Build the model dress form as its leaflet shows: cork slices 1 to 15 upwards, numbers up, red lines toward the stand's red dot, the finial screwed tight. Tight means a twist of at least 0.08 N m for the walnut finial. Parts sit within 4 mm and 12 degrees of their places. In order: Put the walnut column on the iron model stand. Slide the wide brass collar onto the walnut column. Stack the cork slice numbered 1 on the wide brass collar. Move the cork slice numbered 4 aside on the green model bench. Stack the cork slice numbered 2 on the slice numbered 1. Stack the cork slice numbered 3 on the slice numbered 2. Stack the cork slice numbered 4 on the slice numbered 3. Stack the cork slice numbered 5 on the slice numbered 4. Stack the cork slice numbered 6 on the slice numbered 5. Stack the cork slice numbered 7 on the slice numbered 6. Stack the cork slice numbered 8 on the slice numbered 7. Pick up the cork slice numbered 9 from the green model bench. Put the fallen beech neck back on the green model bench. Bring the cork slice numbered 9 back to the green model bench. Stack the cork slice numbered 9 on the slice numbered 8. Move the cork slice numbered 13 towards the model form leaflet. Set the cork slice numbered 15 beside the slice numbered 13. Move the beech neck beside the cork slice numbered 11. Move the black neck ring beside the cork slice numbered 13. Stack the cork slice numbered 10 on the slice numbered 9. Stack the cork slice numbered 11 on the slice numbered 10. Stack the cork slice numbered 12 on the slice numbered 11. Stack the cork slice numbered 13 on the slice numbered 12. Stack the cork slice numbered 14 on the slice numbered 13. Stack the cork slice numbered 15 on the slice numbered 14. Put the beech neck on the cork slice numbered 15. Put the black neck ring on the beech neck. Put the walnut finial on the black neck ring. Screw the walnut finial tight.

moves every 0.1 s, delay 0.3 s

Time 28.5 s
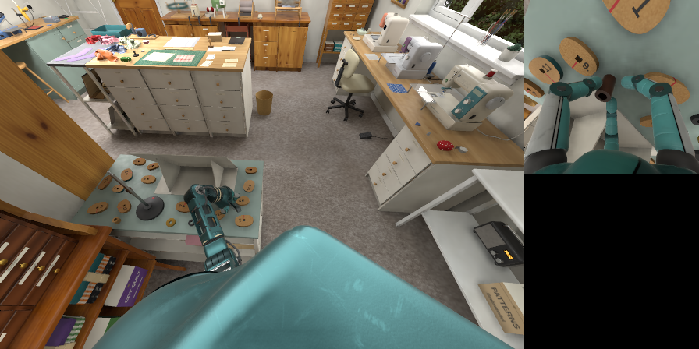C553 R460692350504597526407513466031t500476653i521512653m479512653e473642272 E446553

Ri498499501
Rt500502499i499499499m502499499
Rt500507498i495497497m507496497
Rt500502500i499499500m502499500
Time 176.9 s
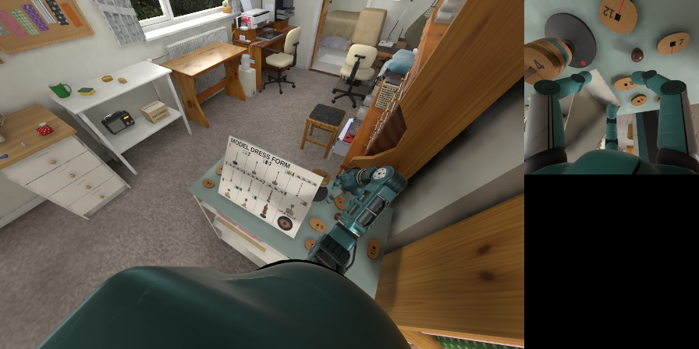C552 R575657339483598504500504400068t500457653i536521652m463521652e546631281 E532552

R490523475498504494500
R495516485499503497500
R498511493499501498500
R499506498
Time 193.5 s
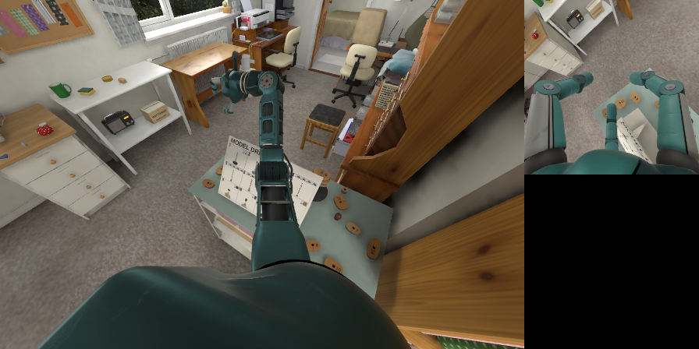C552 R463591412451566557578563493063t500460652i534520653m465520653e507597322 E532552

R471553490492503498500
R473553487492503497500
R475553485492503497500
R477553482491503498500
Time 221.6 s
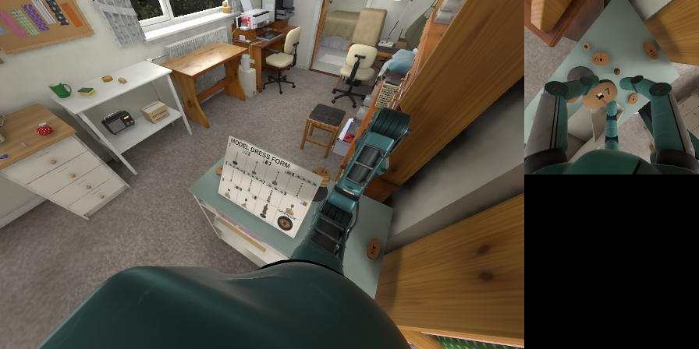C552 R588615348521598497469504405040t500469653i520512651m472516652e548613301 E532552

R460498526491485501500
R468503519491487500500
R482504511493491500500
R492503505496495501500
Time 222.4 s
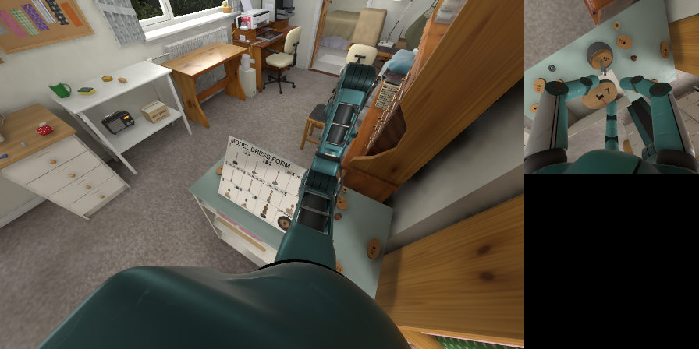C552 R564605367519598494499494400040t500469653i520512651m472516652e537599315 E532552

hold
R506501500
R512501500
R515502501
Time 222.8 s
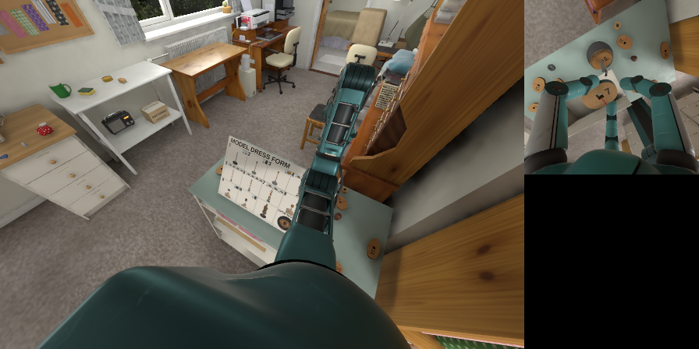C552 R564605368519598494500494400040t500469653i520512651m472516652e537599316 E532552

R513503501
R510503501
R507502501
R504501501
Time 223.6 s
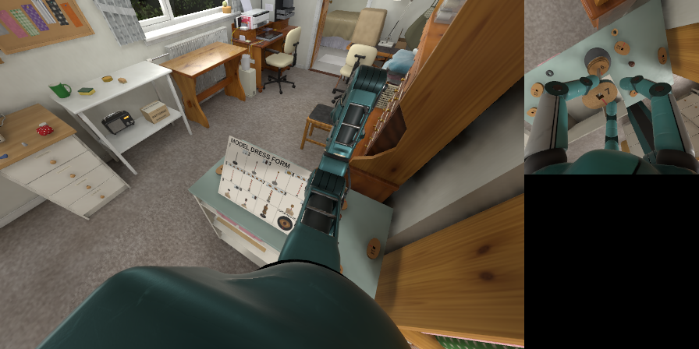C552 R571607368519598494500493400040t500469653i520512651m472516652e541598314 E532552

R500509499
R500511500
R500512500
R500514500
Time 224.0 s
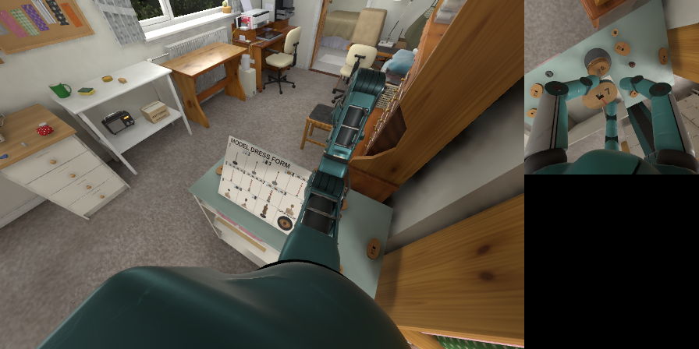C552 R571609368519598494500494400040t500469653i520512651m472516652e541599314 E532552

R500517500
R500524500
R500530500
R500530500
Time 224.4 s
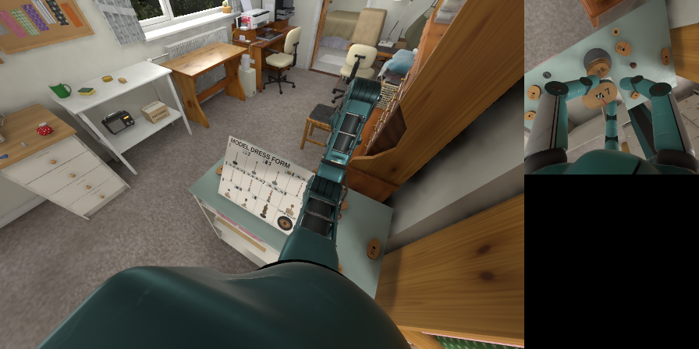C552 R571614368519598494500494400040t500469653i520512651m472516652e540603312 E532552

R500526500
R500523500503499504500
R501520499506499509500
R504514498509499516500
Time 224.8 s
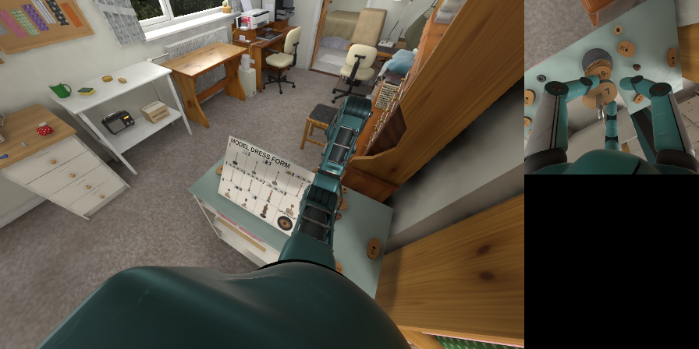C552 R572625368519598494500493400040t500470653i520512651m472516652e539610309 E532552

R504507498512499522500
R504504498514499525500
R503505498515499526500
R503505498514499526500
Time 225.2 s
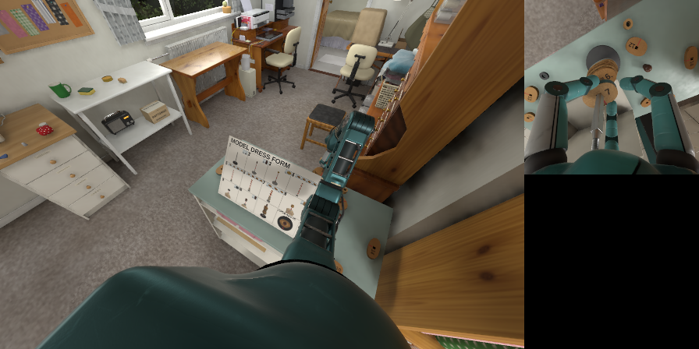C552 R572634368506600501502501400040t500470653i520512651m472516652e542615303 E532552

R502504499513499523500
R501501500506500510500
R500498500498500496500t500505498i499499499m506497499
R499499501495500490500i499499500m506498500
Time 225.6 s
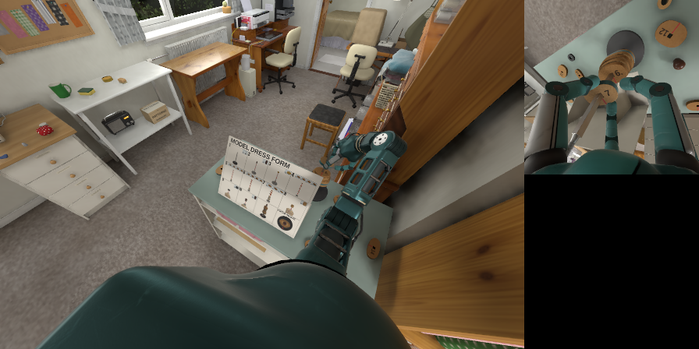C552 R572636368469593521499522402040t500470653i520512651m472516652e551617295 E532552

R498504500495500491500m506497499
R499513500497500495500m507497498
R500520500m507497498
R500521500
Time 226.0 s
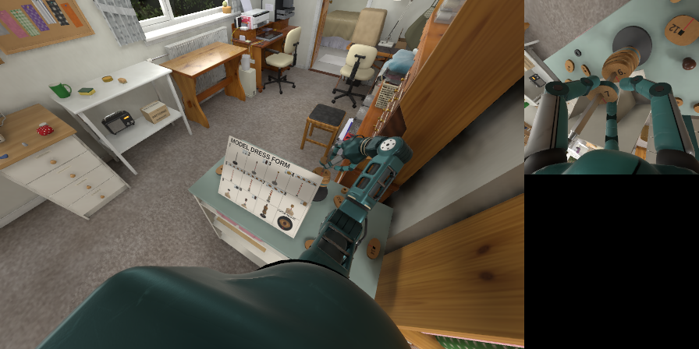C552 R572636368467591523498524403039t500471652i519511650m473516653e552617294 E532552

R500518500
R500514500
R500511500t500505499m508497498
R500508500m508497498
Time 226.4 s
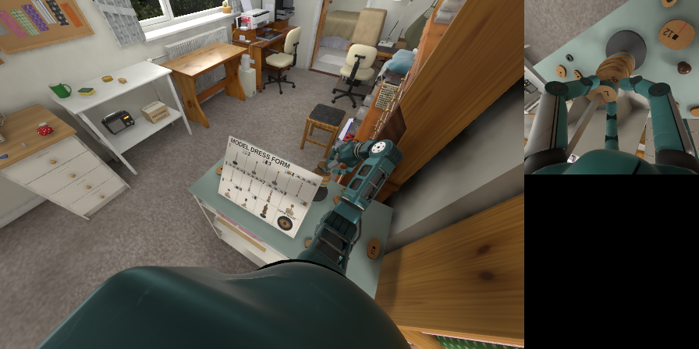C552 R572643368471593520499521402039t500470652i519511651m472516653e550620293 E532552

R500506500m508497498
Rm508497498
Rm508497498
Rm508497498
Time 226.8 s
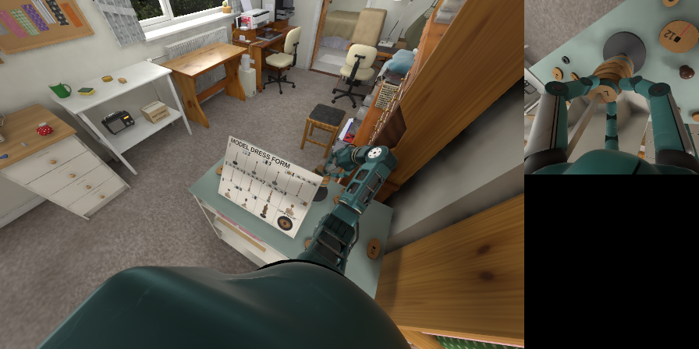C552 R572648368471593521499521402039t500470652i519511651m472516653e549621292 E532552

Rm508497498
Rm508497498
Rm508497498
Rt500504499m506498499
Rt500501500m502499500
Rt500499500m499500500
R500501500t500499500i501501500m499501500
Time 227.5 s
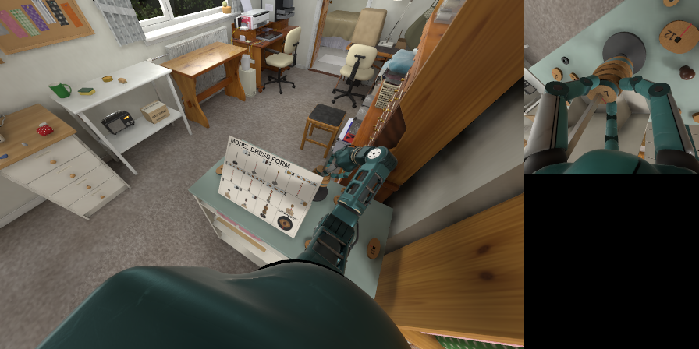C552 R572648368471593521499521402039t500470653i519511651m472516653e549621292 E532552

Rt500498500i502501500m498501500
Rt500498500i503502500m498501500
Rt500495500i507504501m496503500
Rt500496499i509505501m497502499
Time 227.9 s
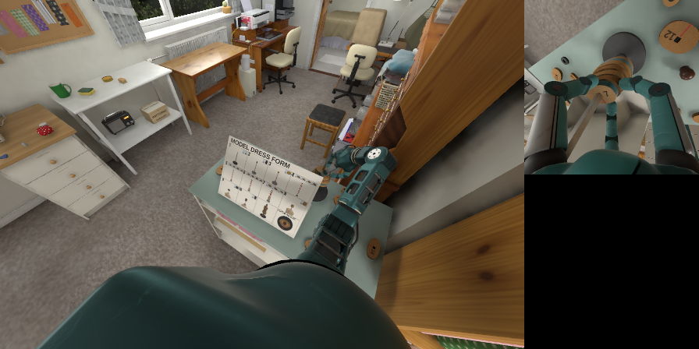C552 R572648368471593521499521402042t500468653i519511651m471517653e549621292 E532552

Ri508505501m500500499
hold
Ri503502501
hold
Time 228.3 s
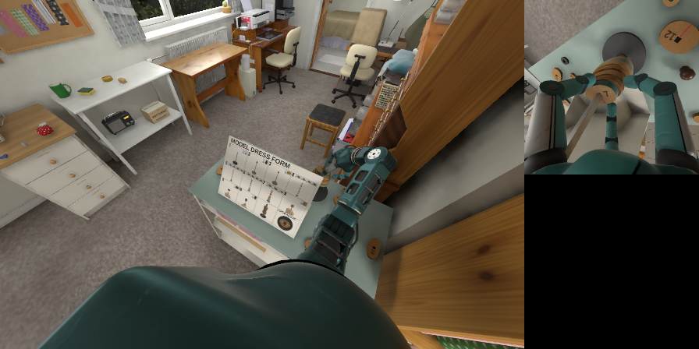C552 R572649368471593521499521402053t500464652i527516652m467519653e549622292 E532552

hold
R500497500t500499500i502501500m498501500
R500494500
R503491499i502501500
R507488496
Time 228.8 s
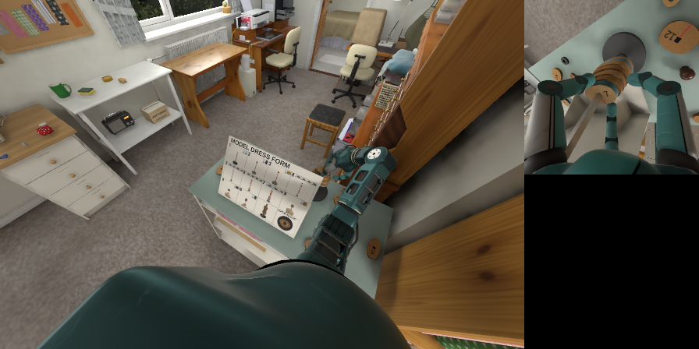C552 R572648368471593521499521402056t500463652i531518653m468518652e549622292 E532552

R519481490
R528477482499500500500t500498500i501501500m499501500
R519485470497498499500
R503499460495495498500
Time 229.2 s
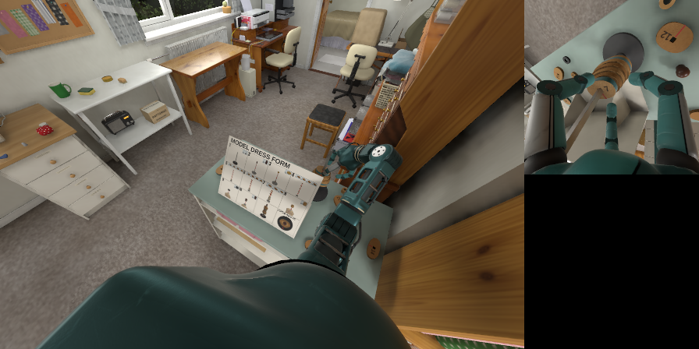C552 R574644367471593521499521402059t500462652i533519652m467519652e550620292 E532552

R491513455495493495500
R488521453497491492500
R487527453498489489500
R487529454499487486500
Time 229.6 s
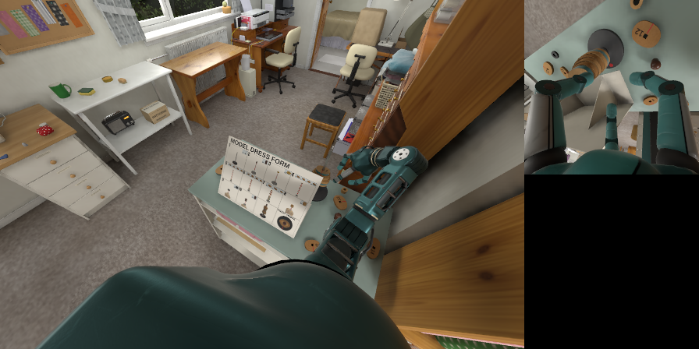C552 R580640353473595515504517402062t500460652i534520652m466520652e555619289 E532552

R486531456500486484500
R483532457500486483500
R478531458499487483500
R474529460498488483500
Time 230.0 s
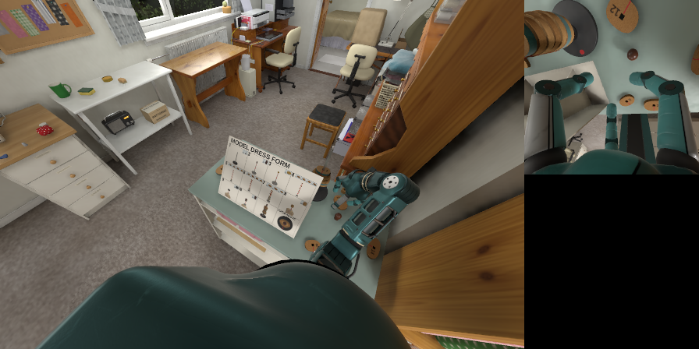C552 R575651333489599511523513404062t500460652i534520652m466520652e546633277 E532552

R470526462495490486500
R468524464493493489500
R473520471493496493500
R480516479493499497500
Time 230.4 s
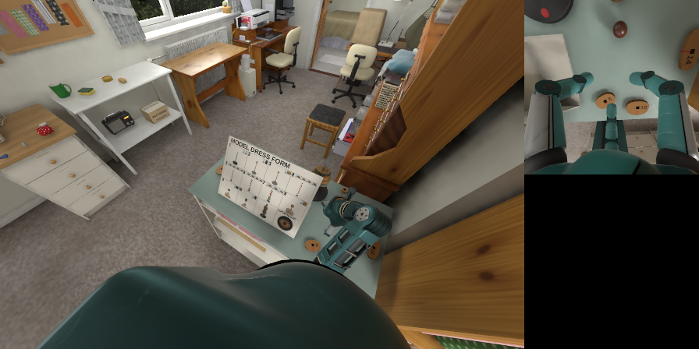C552 R566664316512599510543504410062t500460652i534520652m466520652e529646261 E532552

R489512487495501499500
R495509493497501500500
R498505498
R499502500
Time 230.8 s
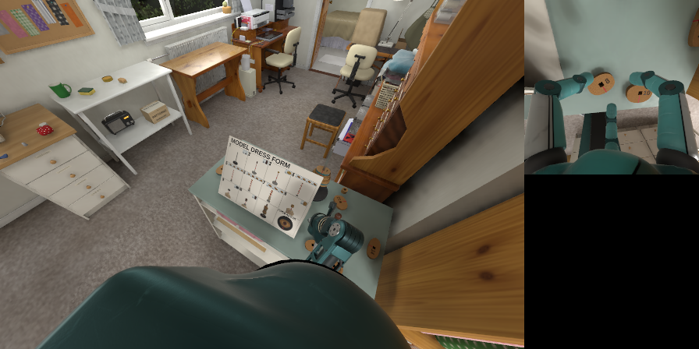C552 R556672304521598501547491412062t500460652i534520652m466520652e514650250 E532552

R500501500
hold
hold
hold
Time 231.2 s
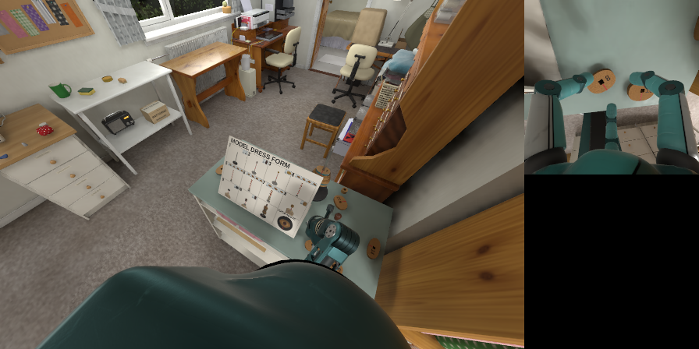C552 R555674303521598499546490412062t500460652i534520652m466520652e512650248 E532552

R501508500
R502517500500501500500
R502520500
R502519500
R502515500
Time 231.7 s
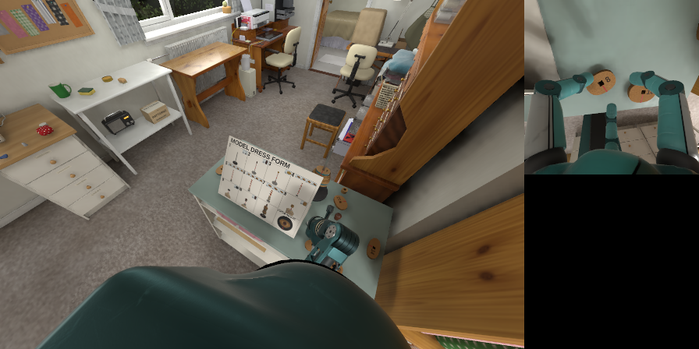C552 R556676303521598499546490412062t500460652i534520652m466520652e512650247 E532552

R502511500
R501507500
R500504500
hold
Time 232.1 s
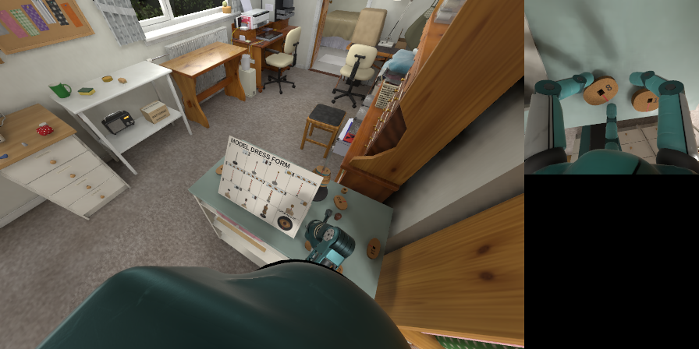C552 R557683303521598499545490411062t500460652i534520652m466520652e509651245 E532552

R500501500t500502500i498499500m502499500
Rt500508500i493496500m507496500
Rt500511500i491495500m510494500
Rt500501500i497498499m503498500
Rt500502499i495497498m505497499
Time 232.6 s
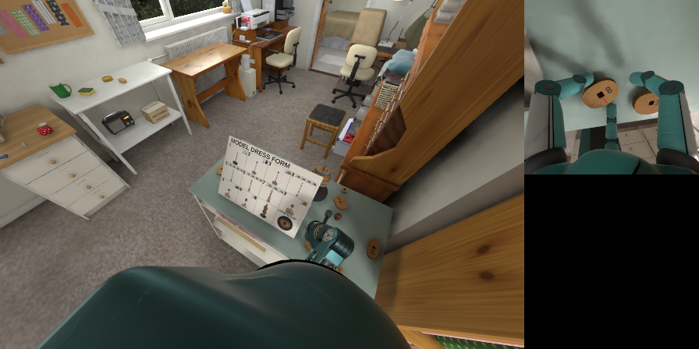C552 R557685303521598499545490411062t500461652i534519652m466520652e509651245 E532552

R500497500
R500492500t500506499i495497499m505497499
R500487500
R500483500
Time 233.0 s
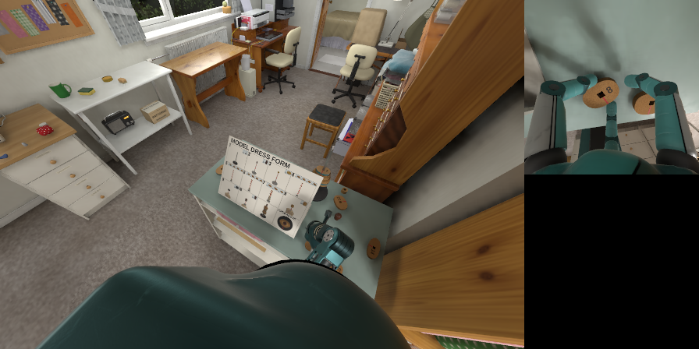C552 R557685303521598499545490411049t500466652i526515652m471517652e509651245 E532552

R500482500t500504499m505497498
R501483500
R500487500
R500492500
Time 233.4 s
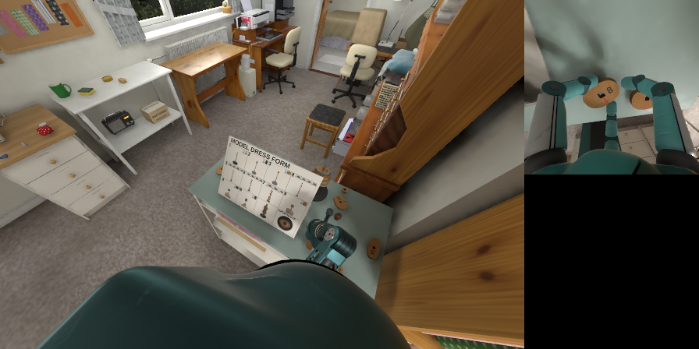C552 R557680303521598499545490411044t500468652i522513651m471516653e510651246 E532552

R500496500
hold
R500499501
hold
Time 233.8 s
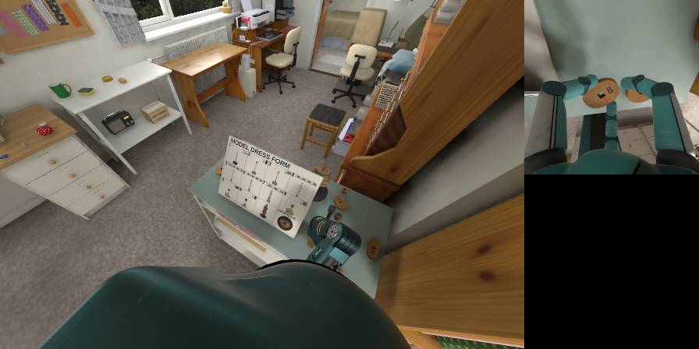C552 R557674303521598499545490411043t500468652i522512651m472516652e512650248 E532552

hold
hold
R507494508500505502500
R514488518501510504500
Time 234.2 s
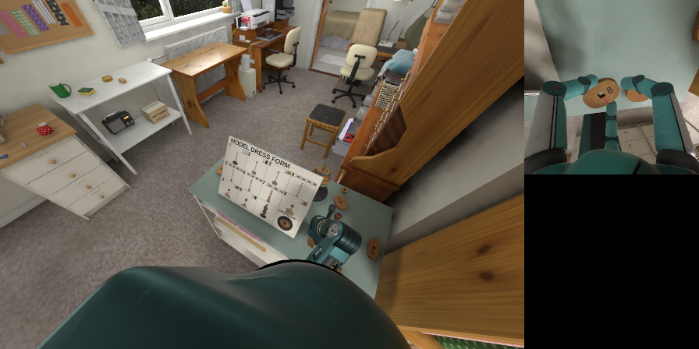C552 R557674303521598499545490411043t500468652i522512651m472516652e513650248 E532552

R521479530502515506500
R524471537503518507500
R524464538505518507500
R522461535506517506500
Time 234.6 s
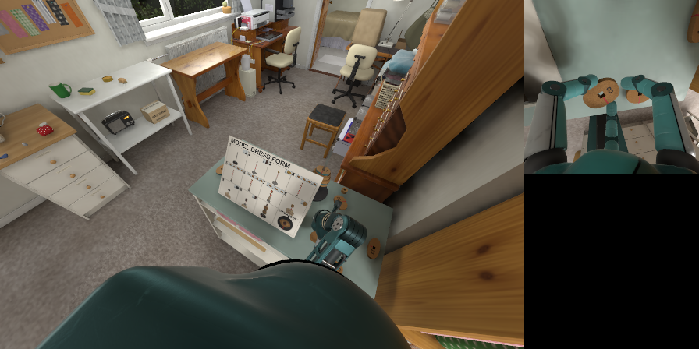C552 R562669310515599498533493406043t500468652i522512651m472516652e521649257 E532552

R521457532507515505500
R519455530508513504500
R518453528508510502500
R516452526508509501500
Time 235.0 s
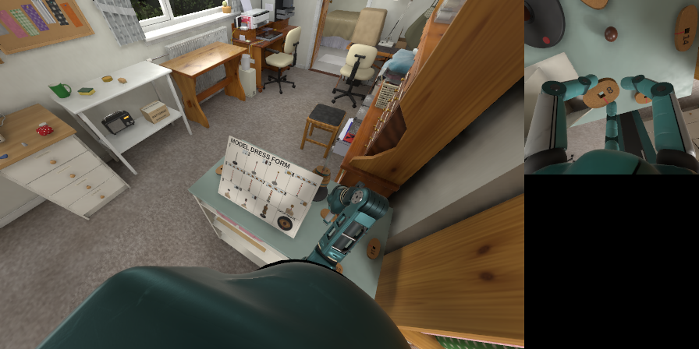C552 R570655324507600502512501401043t500468652i522512651m472516652e532643268 E532552

R514451525508508500500
R511450524508506499500
R508449525506504497500
R504450527504503496500
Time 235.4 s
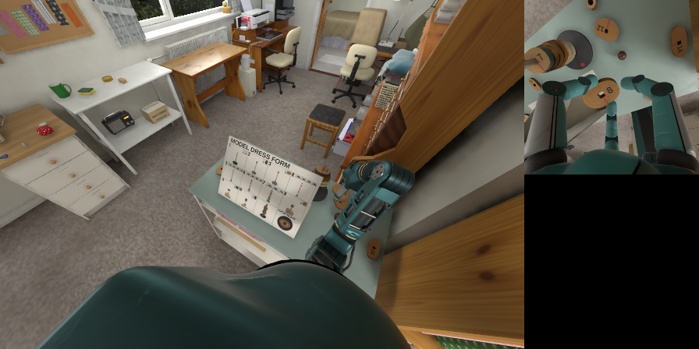C552 R578632337504599514495514401043t500468652i522512651m472516652e547630283 E532552

R495455532501501496500
R486461537497499495500
R474473540490496495500
R465486539484495495500
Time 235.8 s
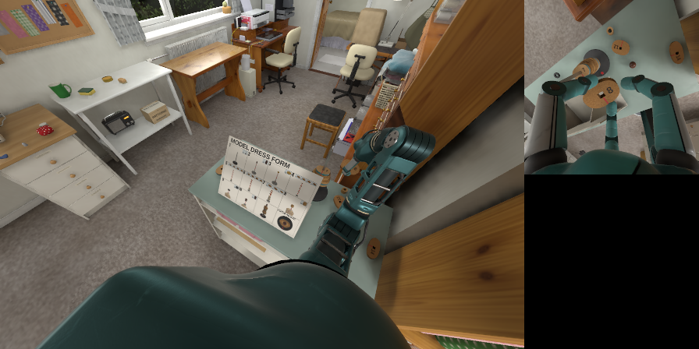C552 R581613348509598520491520403043t500468652i522512651m472516652e551619292 E532552

R465497532483495496500
R472503522486496496500
R484505512491498497500
R494503505495499499500
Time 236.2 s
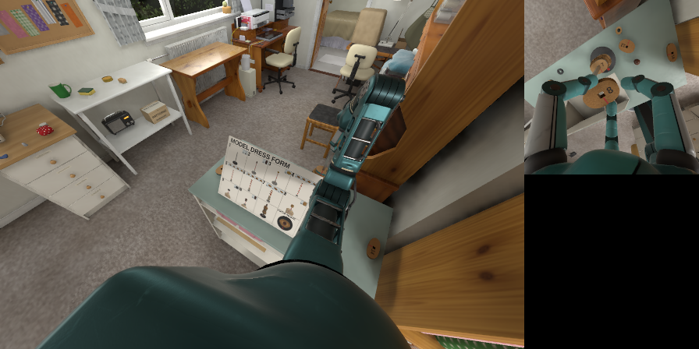C552 R569604363514599503497504400043t500468652i522512651m472516652e545603309 E532552

R500502501
hold
hold
hold
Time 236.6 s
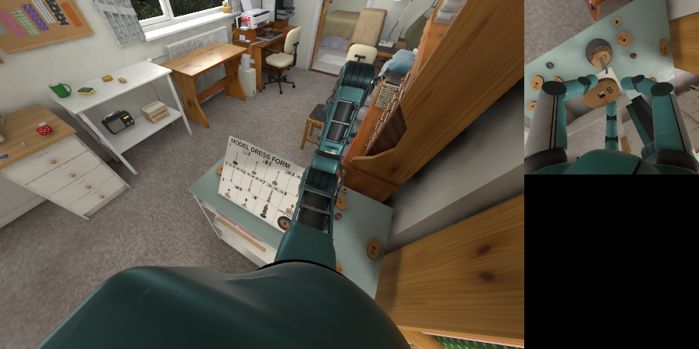C552 R563605368517598491500491400043t500468652i521512651m472516652e537598316 E532552

hold
hold
R506500501
R512501502
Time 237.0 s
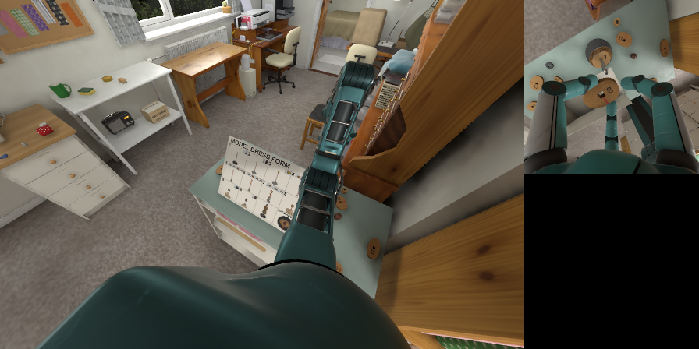C552 R563605368517598491500491400043t500468652i521512651m472516652e537598316 E532552

R515502502
R514503501500499500500
R510502501
R506502501
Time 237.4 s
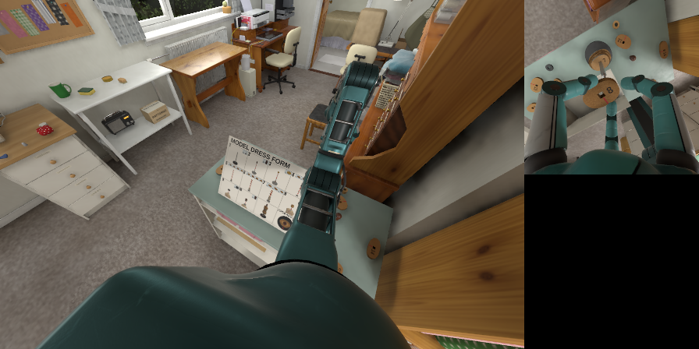C552 R567606368517598491500491400043t500468652i521512651m472516652e539597316 E532552

R503501501500500499500
R502501500
R501503500
R500505500
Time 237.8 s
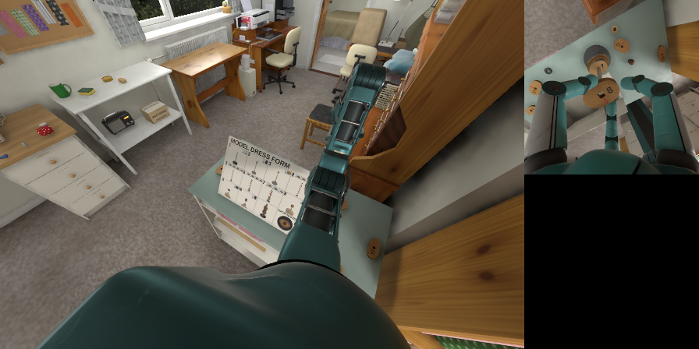C552 R570607369517598491501491400043t500468652i521512651m472516652e541596315 E532552

R500507500
R500509500
R500511500
R500512500
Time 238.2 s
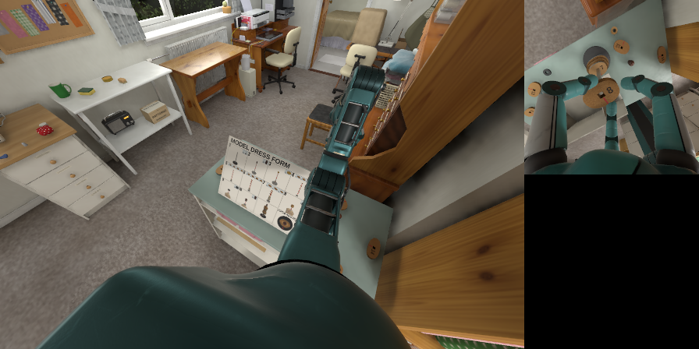C552 R571608369518598491501491400043t500468652i521512651m472516652e541597315 E532552

R500514500
R500517500500500502500
R501526499505500510500
R504534498510500518500
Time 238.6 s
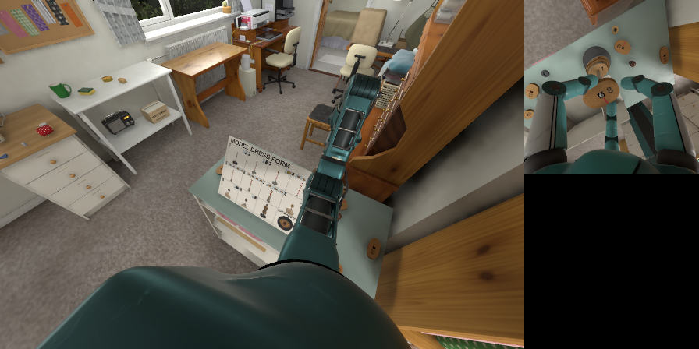C552 R571613369518598491501491400043t500468652i521512651m472516652e540600313 E532552

R504540497512500522500
R504541498513500523500
R503536498513500523500
R502527498512500521500
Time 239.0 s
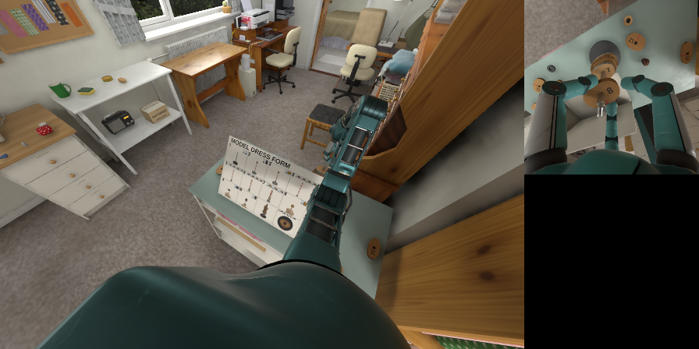C552 R571625369501600500502500400043t500468652i521512651m471517652e544607308 E532552

R501521499508500514500
R501518500504500506500
R500515500
R500511500
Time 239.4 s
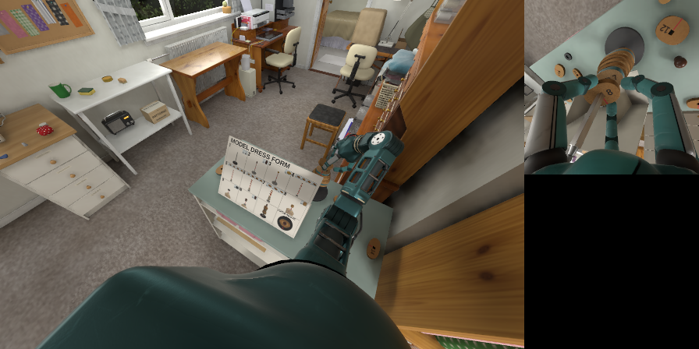C552 R571639368470594517499517402043t500468652i521512651m471516652e550616296 E532552

R500508500500500500500
R500506500
hold
hold
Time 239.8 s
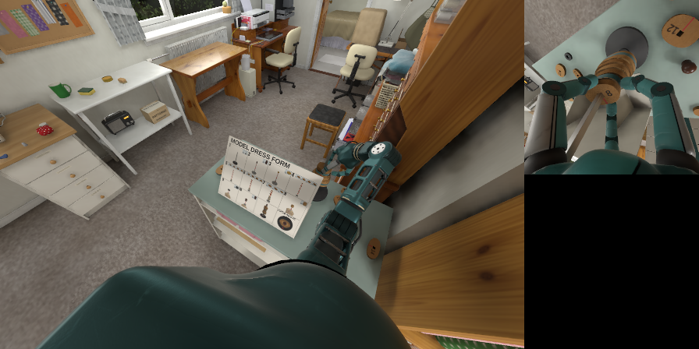C552 R571645369467593519498519402043t500468652i521512651m471516652e550619294 E532552

hold
hold
hold
hold
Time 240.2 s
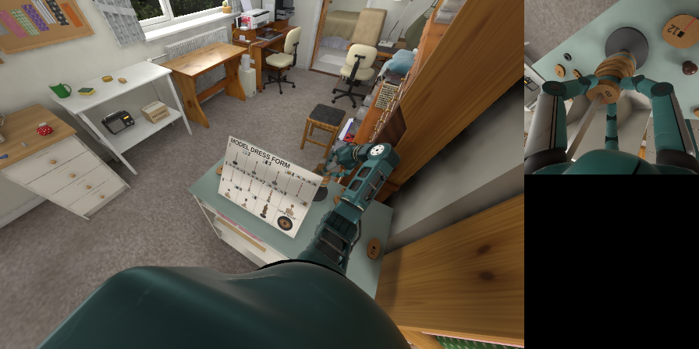C552 R571646369467592519498519402043t500468652i521512651m471516652e550619293 E532552

Rt500502499m502498499
Rt500501500m501500500
Rt500499500i501501500m499500500
Rt500498500i502501500m499501500
Rt500498500i503502500m498501500
Rt500497500i503502500m498501500
Ri504502500m497501500
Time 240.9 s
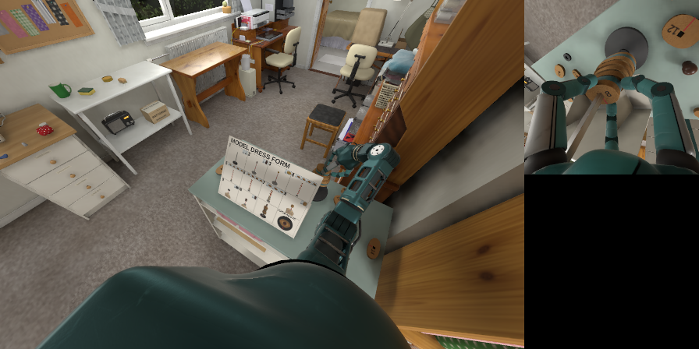C552 R571646369467593519498519402046t500466652i522513651m470517652e550619293 E532552

Ri507504501m499501500
hold
Ri505503501
Ri503502501
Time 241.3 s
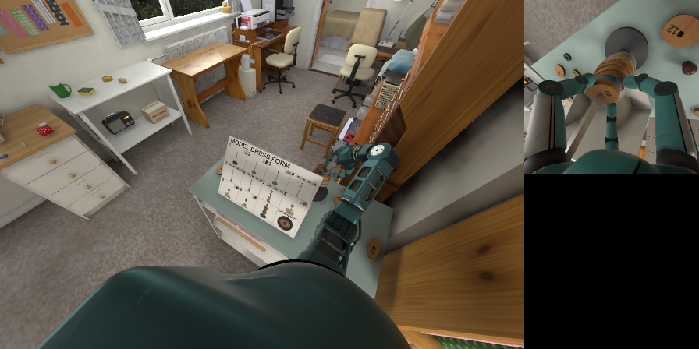C552 R571646369467592519498519402053t500463652i526515651m468519652e550619293 E532552

hold
hold
R500497500t500497500i502501500m498501500
R500494500
R502491499t500498500
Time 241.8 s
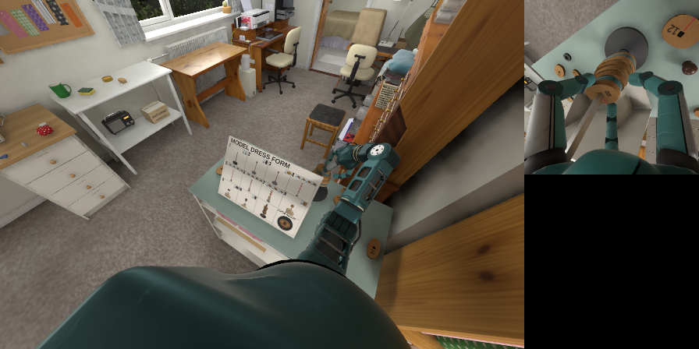C552 R571646369467592519498519402058t500463652i532519652m468519652e550619293 E532552

R507488496
R519481489
R530475483
R535472478499500497500
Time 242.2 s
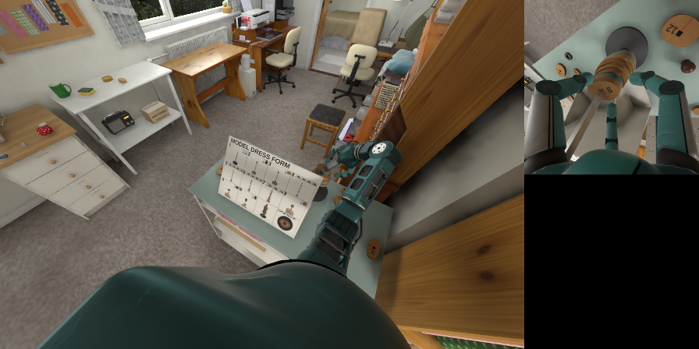C552 R572643368467593519498519402062t500460652i534520652m466520652e551619294 E532552

R535470476498501493500
R534468474495505489500
R532467472493508487500
R532467471491511487500
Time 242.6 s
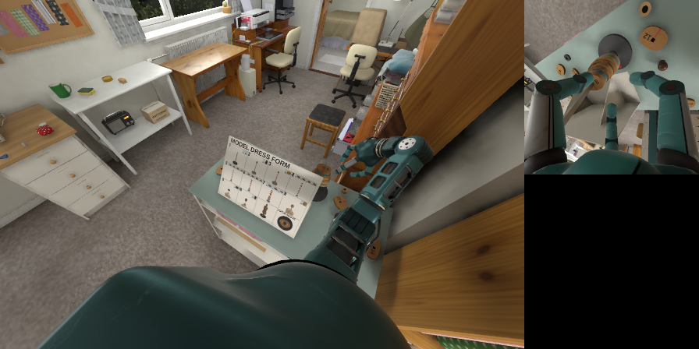C552 R584632361470594518499519402062t500460652i534520652m466520652e558613292 E532552

R533467471489512487500
R534468469488511487500
R532469469488508488500
R525475475490506491500
